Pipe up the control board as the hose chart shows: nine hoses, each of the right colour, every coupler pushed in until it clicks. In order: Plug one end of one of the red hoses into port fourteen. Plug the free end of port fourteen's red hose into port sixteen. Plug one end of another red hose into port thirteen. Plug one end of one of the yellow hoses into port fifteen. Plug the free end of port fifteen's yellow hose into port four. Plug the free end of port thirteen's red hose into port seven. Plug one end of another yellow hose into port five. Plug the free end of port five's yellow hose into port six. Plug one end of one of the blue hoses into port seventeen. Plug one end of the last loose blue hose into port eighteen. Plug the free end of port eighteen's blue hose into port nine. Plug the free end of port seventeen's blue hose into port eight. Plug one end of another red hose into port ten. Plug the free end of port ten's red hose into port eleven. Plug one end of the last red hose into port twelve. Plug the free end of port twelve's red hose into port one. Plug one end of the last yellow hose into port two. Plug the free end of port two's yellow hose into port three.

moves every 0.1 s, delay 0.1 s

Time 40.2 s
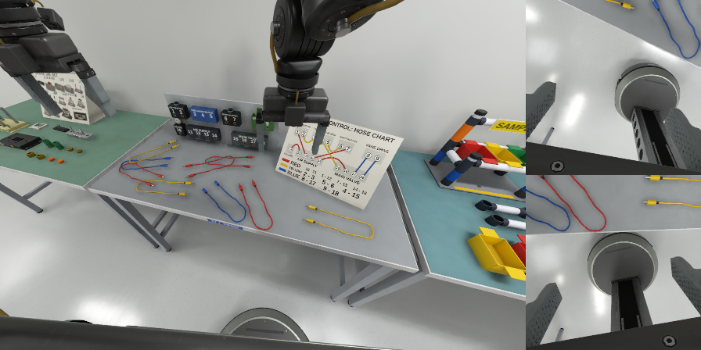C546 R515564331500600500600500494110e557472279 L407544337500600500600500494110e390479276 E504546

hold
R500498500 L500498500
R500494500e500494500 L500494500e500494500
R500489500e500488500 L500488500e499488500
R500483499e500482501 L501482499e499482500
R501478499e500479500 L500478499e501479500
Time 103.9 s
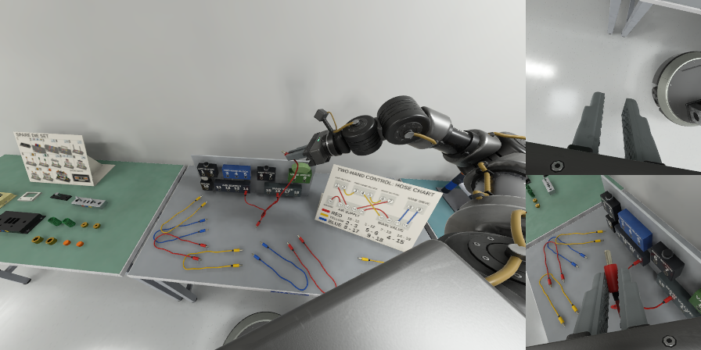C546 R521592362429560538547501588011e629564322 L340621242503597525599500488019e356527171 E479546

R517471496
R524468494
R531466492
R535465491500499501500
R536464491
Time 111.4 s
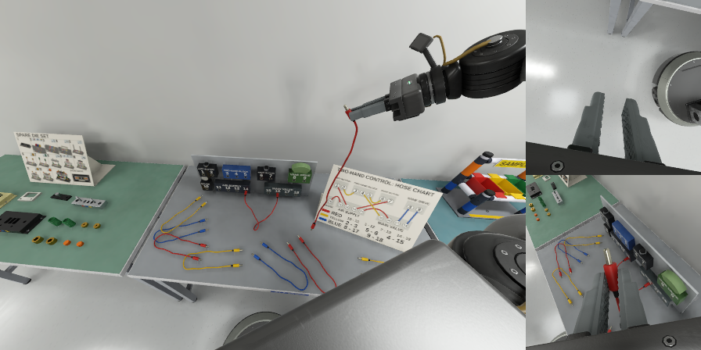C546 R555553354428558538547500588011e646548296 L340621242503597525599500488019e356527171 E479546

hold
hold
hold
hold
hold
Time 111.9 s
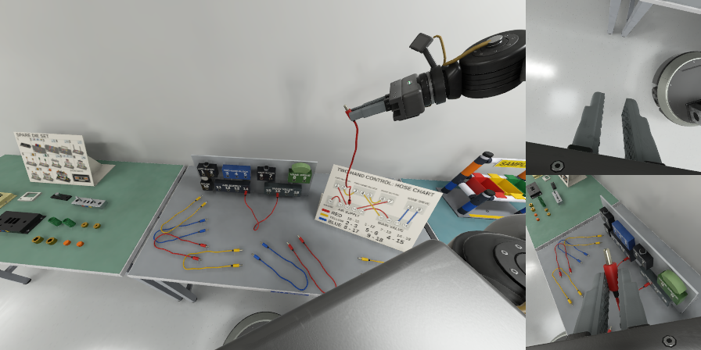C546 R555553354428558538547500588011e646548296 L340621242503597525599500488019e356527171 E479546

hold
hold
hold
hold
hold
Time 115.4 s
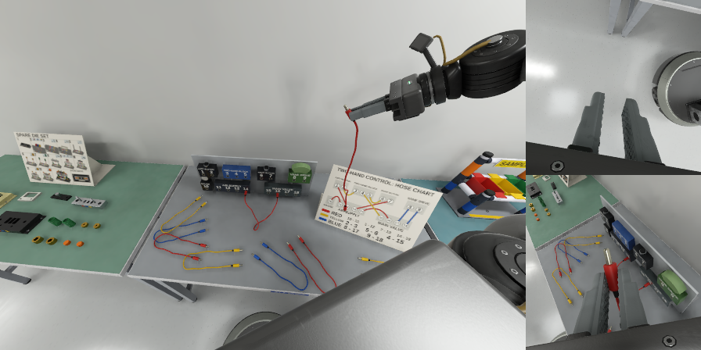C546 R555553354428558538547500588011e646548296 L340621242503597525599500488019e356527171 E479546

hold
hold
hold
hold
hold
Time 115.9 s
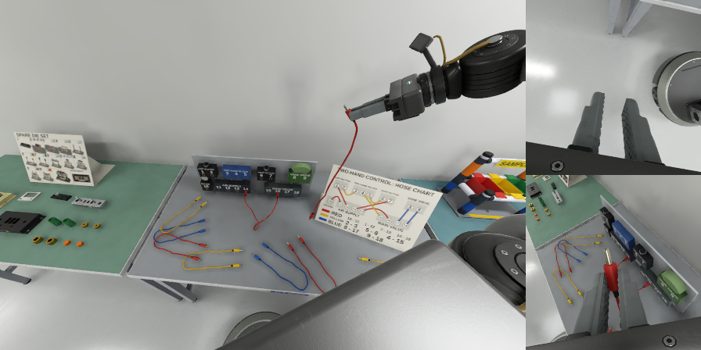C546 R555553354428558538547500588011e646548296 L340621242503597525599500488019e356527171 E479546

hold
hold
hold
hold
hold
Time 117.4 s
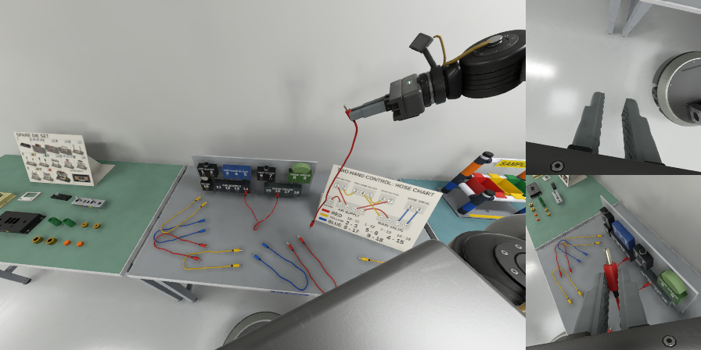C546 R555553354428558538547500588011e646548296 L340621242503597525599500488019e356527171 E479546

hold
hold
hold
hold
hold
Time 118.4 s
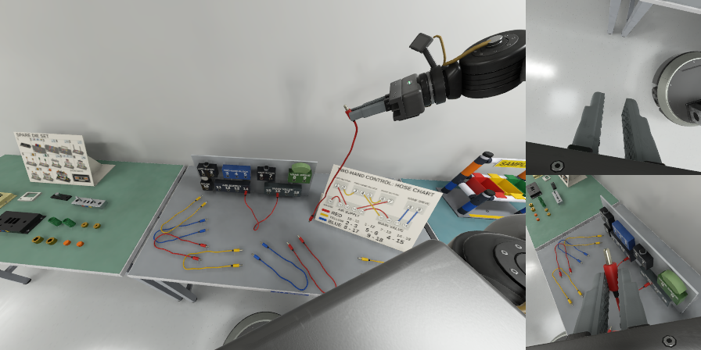C546 R555553354428558538547500588011e646548296 L340621242503597525599500488019e356527171 E479546

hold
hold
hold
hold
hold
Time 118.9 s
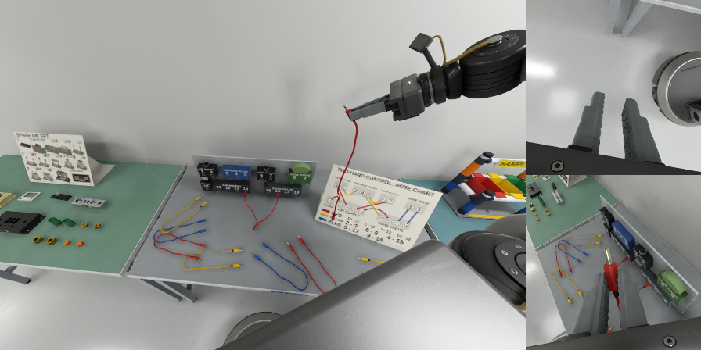C546 R555553354428558538547500588011e646548296 L340621242503597525599500488019e356527171 E479546

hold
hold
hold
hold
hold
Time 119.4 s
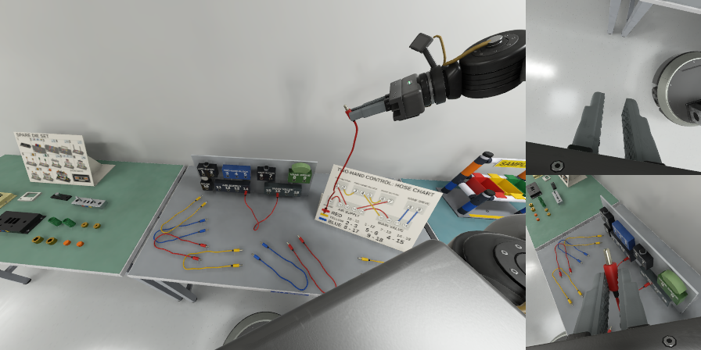C546 R555553354428558538547500588011e646548296 L340621242503597525599500488019e356527171 E479546

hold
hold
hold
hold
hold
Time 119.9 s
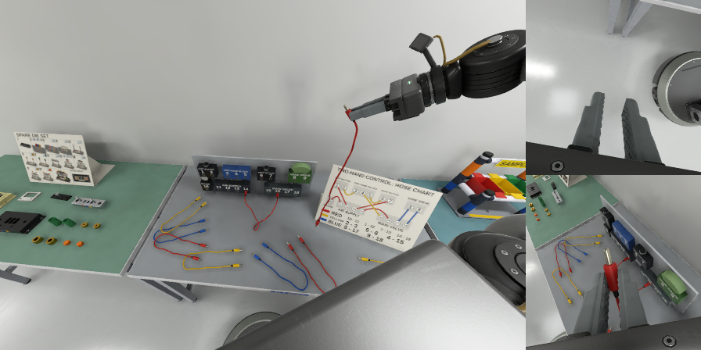C546 R555553354428558538547500588011e646548296 L340621242503597525599500488019e356527171 E479546

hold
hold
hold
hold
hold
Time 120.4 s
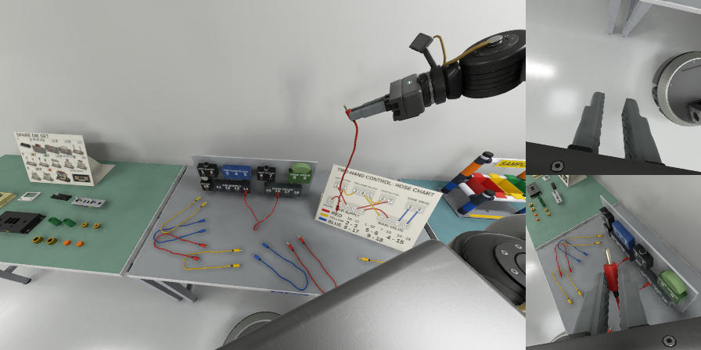C546 R555553354428558538547500588011e646548296 L340621242503597525599500488019e356527171 E479546

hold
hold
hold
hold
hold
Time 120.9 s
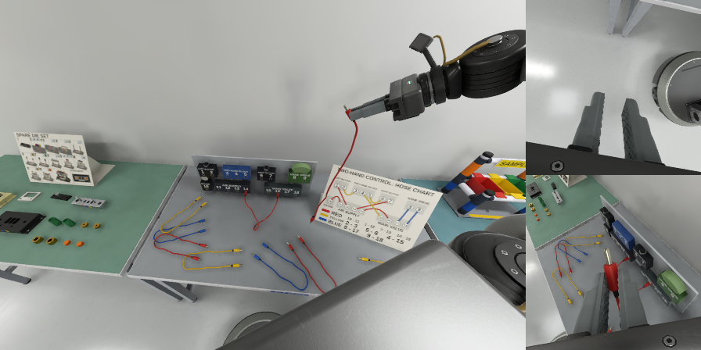C546 R555553354428558538547500588011e646548296 L340621242503597525599500488019e356527171 E479546

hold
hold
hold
R495507500
R488514500
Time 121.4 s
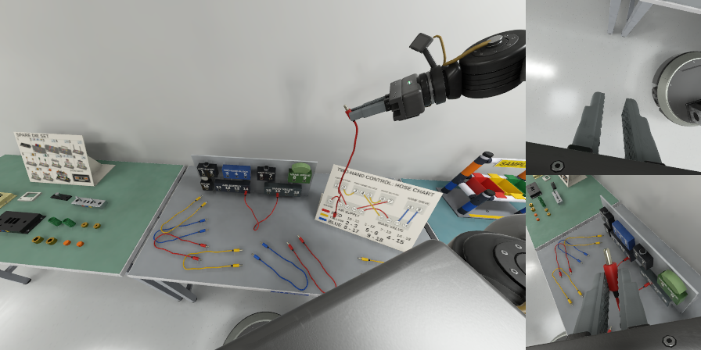C546 R555554354428558538547500588011e646548296 L340621242503597525599500488019e356527171 E479546

R482522499
R478527499
R473534498
R469539497
R467543497
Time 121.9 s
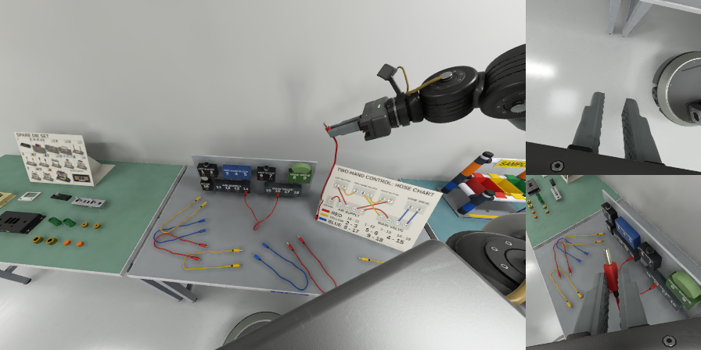C546 R544568354428558538547500588011e645549299 L340621242503597525599500488019e356527172 E479546

R466544498
R466545498
R466545498
R466545499500501500500e478523530
R466546501499503500500e474528531
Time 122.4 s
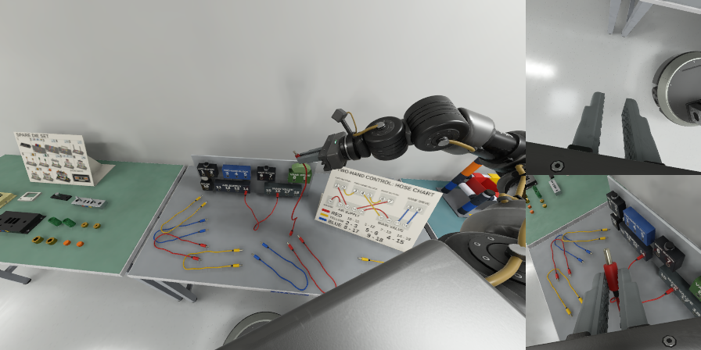C546 R526590352428558538547501588012e637558312 L340621242503597525599500488019e356527171 E479546

R466546503497506500500
R466547505494509499500
R467546507493512499500
R467547509492514499500
R468547510492515500500
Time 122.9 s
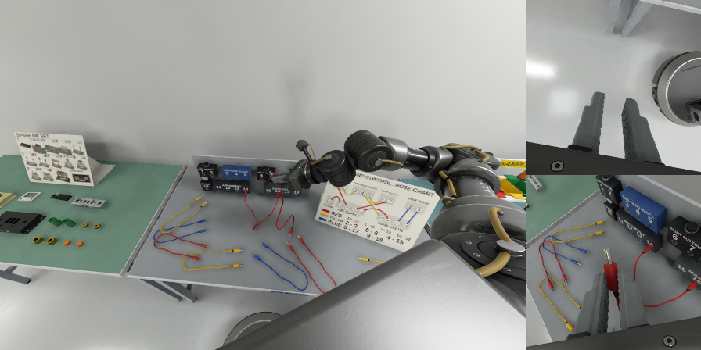C546 R509615355434562543559508580012e620575328 L340621242503597525599500488019e356527171 E479546

R470546511491515500500
R470546513491516501500e457531513
R470546516490516501500e458530509
R471546518490516502500e461531503
R472546519490517503500e463531499
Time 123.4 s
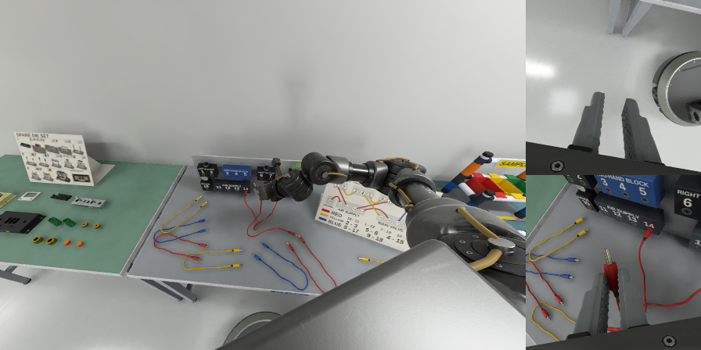C546 R493638361446569548578521559012e597592336 L340621242503597525599500488019e356527172 E479546

R473545521491517504500
R473544522491517504500
R474544522491517505500
R475543523491517506500
R476542524492517507500e465519493
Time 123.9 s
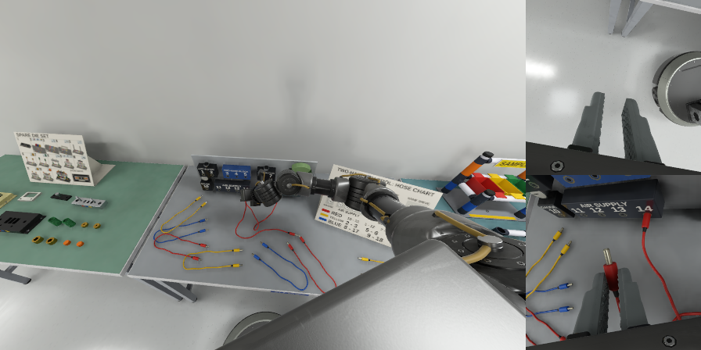C546 R479661372456574550589534529012e578607334 L340621242503597525599500488019e356527171 E479546

R476541525493516508500e464516493
R477539526493516508500e462514492
R479537526494515508500e460513491
R482533526496512507500e461509492
R485528524497508505500e463505494
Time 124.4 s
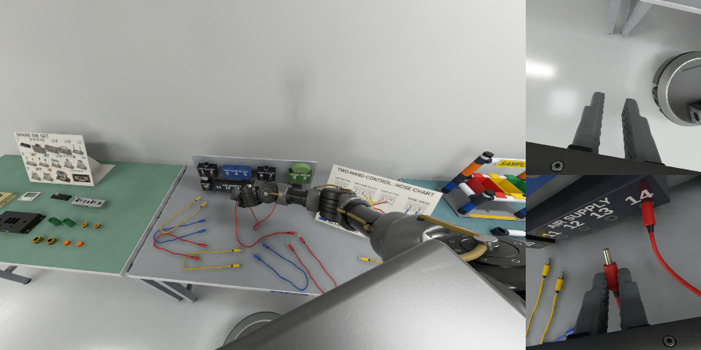C546 R467682384460575552588547499012e559616330 L340621242503597525599500488019e356527171 E479546

R489521521499505503500e468500496
R492515517500502501500e474498498
R496508511
hold
hold
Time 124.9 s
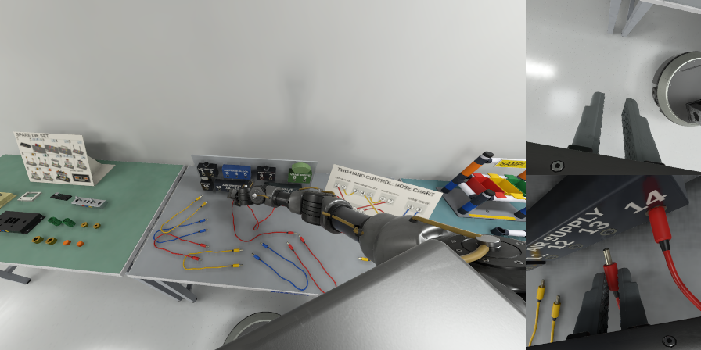C546 R462691393461575553586550493012e544617328 L340621242503597525599500488019e356527171 E479546

hold
hold
R499498492
R498497483
R496496475500498498500
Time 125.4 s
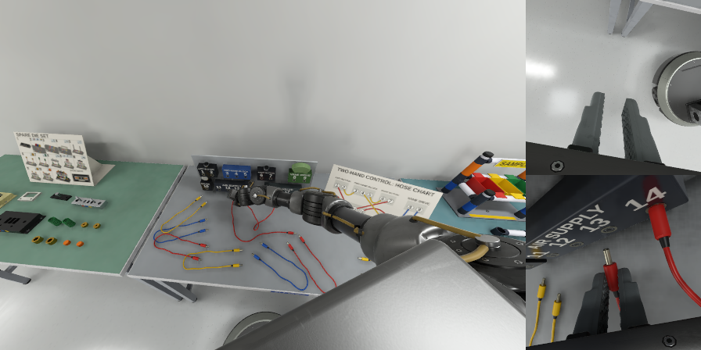C546 R462690390461575553586550493012e545617328 L340621242503597525599500488019e356527171 E479546

R494495472500495496500
R491496472500491494500
R488498476500488491500
R486500480500486490500e486491506
R485500484501485489500
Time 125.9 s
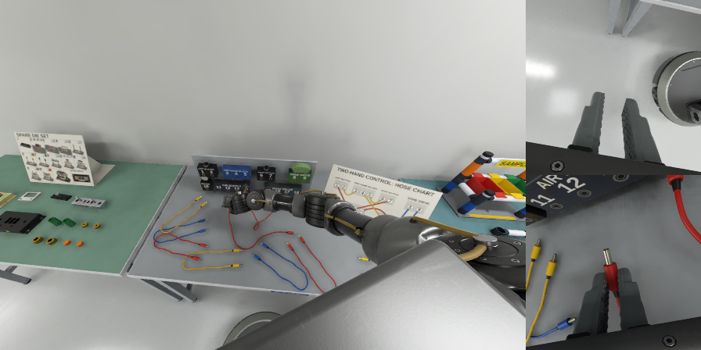C546 R457688377462579548591541506012e547618327 L340621242503597525599500488019e356527172 E479546

R486501486501485489500
R486501487502485489500
R486500487502485489500
R486500487503486489500
R485501486504486489500
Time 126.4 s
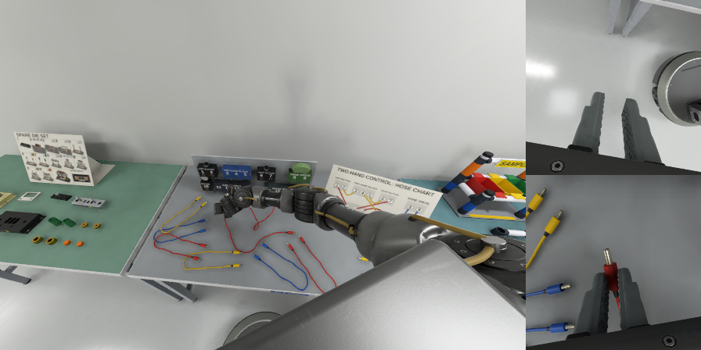C546 R450689370466584541592522532012e537614329 L340621242503597525599500488019e356527172 E479546

R485503486504485490500
R488507488504486491500
R490511491505488492500
R492516493504490494500
R494520494503493495500
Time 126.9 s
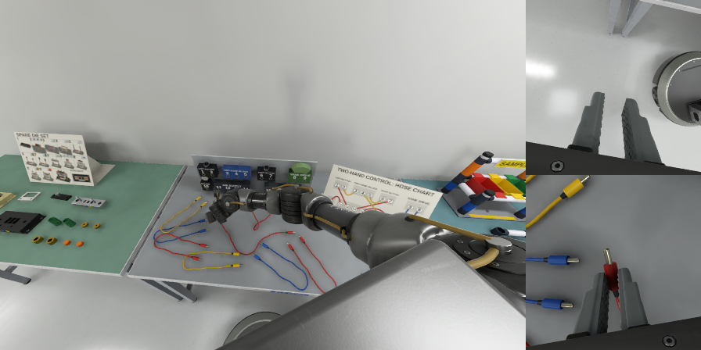C546 R444693364470586540584504554012e526611327 L340621242503597525599500488019e356527172 E479546

R497521496
R499517498501499499512
R500510499
hold
hold
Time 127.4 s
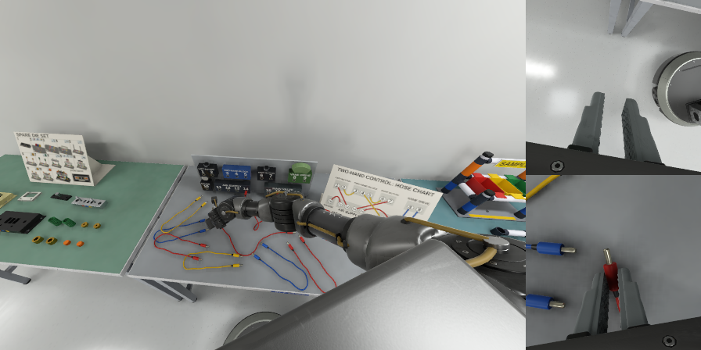C546 R442701363471587541581500558019e520612322 L340621242503597525599500488019e356527172 E479546

hold
hold
R500498500
R501490499e505495508
R502481497
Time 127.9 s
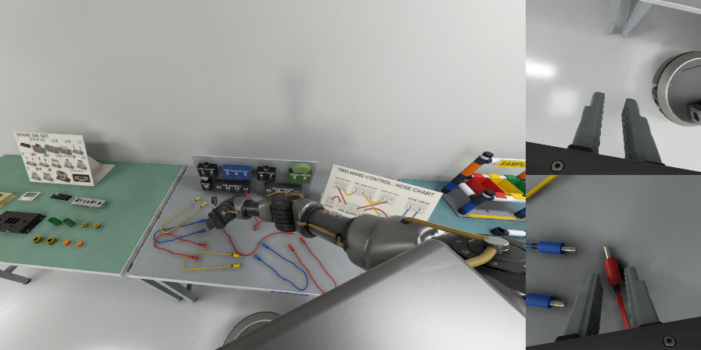C546 R442700363471587541581500558024e520612322 L340621242503597525599500488019e356527172 E479546

R503476497
R503475497
R504475497
R503477497
R501486498
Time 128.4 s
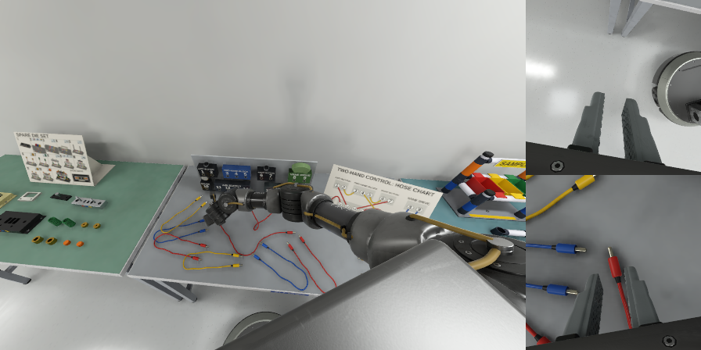C546 R444688361471586541581500558024e526609328 L340621242503597525599500488019e356527171 E479546

hold
hold
R500500501
hold
R501497500501499501497
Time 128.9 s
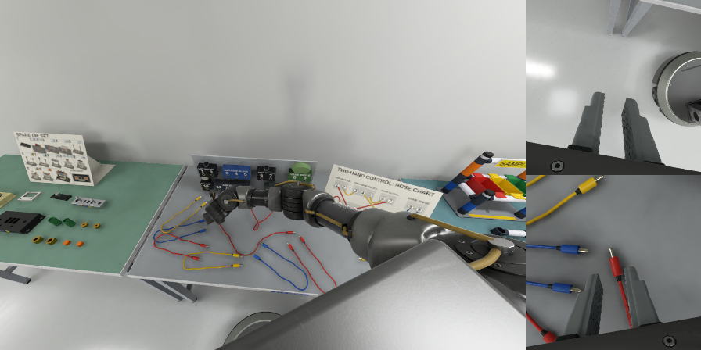C546 R444685361471587541581500558024e528609329 L340621242503597525599500488019e356527171 E479546

R501493500503497503500
R502494501506494505500
R501499501507492506500
R501509501506493505500e512500504
R498519502504496504500e500503498
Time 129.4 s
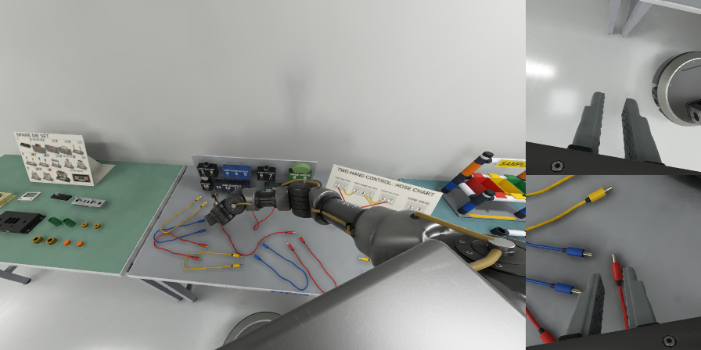C546 R444684361462581545576500565021e534609331 L340621242503597525599500488019e356527172 E479546

R497520502
R498512501
hold
hold
hold
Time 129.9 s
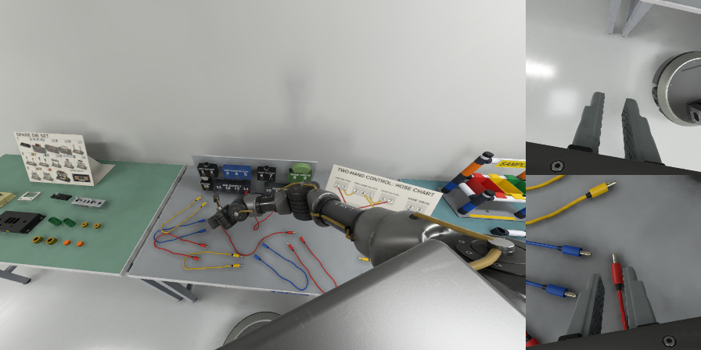C546 R444690362459579546575500567021e534610330 L340621242503597525599500488019e356527172 E479546

hold
R498508503500502499500
R496516505500503499500
R495520504
R497520504500502500500
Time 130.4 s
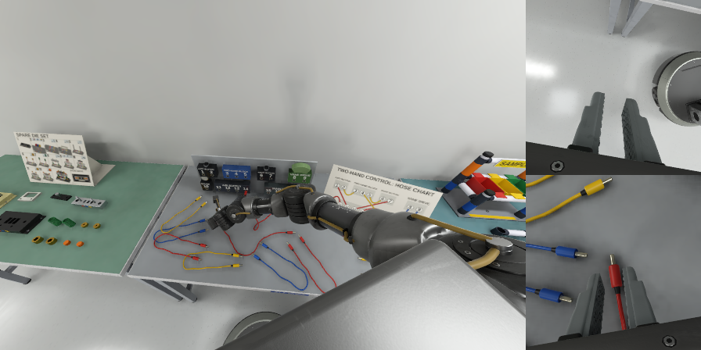C546 R442695363461579547576500565021e530611328 L340621242503597525599500488019e356527171 E479546

R498517502
R499512502
R500508501
R500504500
R500502500
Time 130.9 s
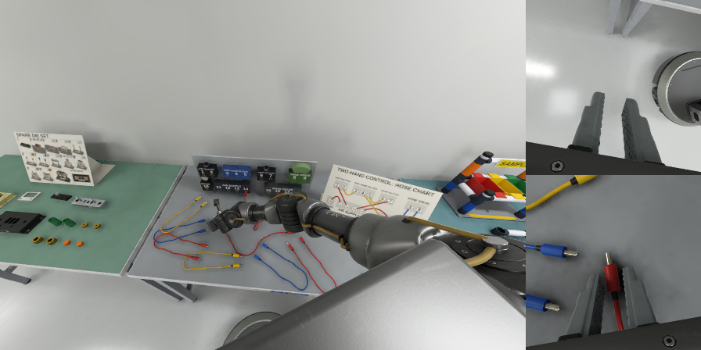C546 R441702364461579547577500564021e525614323 L340621242503597525599500488019e356527171 E479546

hold
R500500500500500500480
hold
hold
hold
